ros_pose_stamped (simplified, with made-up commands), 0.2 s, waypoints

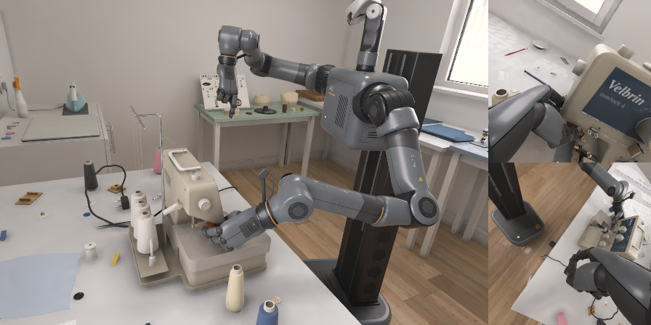R 520 -89 1073, 22 -52 -83, -16 82 -55, 0, tips 35 77 95, 30 110 121, 6 40 65, -13 38 60. L 574 396 860, 53 -68 -51, -68 -70 24, 6, tips 16 -30 123, 25 -60 125, 6 -45 64, -14 -43 57. Base. Camera 605 1051 1312, -14 -91 -38, -99 13 6
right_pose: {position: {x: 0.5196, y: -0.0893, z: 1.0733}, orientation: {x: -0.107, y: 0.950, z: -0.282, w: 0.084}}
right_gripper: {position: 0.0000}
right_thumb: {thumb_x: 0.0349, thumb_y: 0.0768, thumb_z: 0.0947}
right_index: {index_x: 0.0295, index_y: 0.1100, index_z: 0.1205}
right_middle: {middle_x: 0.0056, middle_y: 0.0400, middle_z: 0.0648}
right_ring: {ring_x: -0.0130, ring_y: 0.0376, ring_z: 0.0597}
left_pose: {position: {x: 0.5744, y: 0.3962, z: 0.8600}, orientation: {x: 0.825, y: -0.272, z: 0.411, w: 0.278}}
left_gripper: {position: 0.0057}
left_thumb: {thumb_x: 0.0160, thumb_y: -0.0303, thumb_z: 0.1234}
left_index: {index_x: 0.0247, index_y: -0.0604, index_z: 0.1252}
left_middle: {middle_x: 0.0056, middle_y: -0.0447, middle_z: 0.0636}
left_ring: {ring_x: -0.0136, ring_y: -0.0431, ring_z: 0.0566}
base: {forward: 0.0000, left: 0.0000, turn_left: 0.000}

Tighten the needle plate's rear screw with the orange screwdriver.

right_pose: {position: {x: 0.5204, y: -0.0891, z: 1.0730}, orientation: {x: -0.107, y: 0.950, z: -0.282, w: 0.083}}
right_thumb: {thumb_x: 0.0349, thumb_y: 0.0767, thumb_z: 0.0943}
right_index: {index_x: 0.0294, index_y: 0.1096, index_z: 0.1206}
right_middle: {middle_x: 0.0056, middle_y: 0.0400, middle_z: 0.0647}
right_ring: {ring_x: -0.0128, ring_y: 0.0377, ring_z: 0.0596}
left_pose: {position: {x: 0.5756, y: 0.3976, z: 0.8568}, orientation: {x: 0.798, y: -0.342, z: 0.385, w: 0.313}}
left_gripper: {position: 0.0000}
left_thumb: {thumb_x: 0.0214, thumb_y: -0.0539, thumb_z: 0.1155}
left_index: {index_x: 0.0226, index_y: -0.0366, index_z: 0.1149}
left_ring: {ring_x: -0.0135, ring_y: -0.0432, ring_z: 0.0566}
